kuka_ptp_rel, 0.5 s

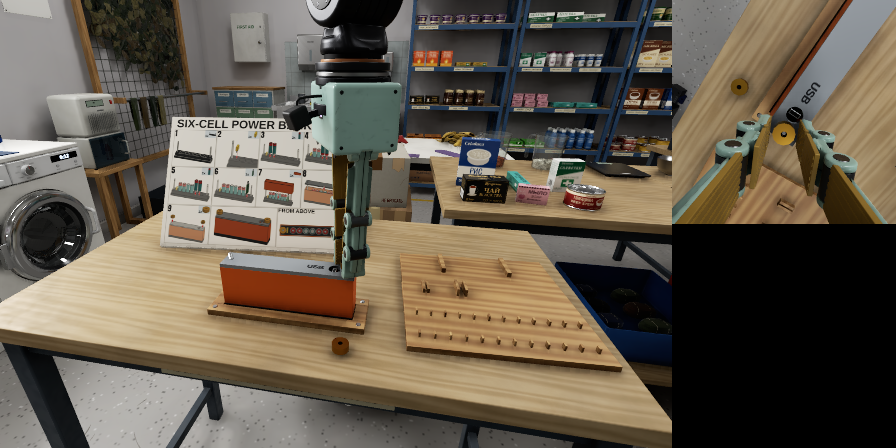R joints 44 48 96 0 35 -71, 619 -577 113, 0 0 -100, 45 -89 0, 31. Torso joints 223. Base. Camera 552 -119 363, 17 -90 -40, -98 -19 1

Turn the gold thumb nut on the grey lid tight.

PTP_REL {A1 0.01, A2 0.00, A3 0.10, A4 0.07, A5 -0.18, A6 -43.78}
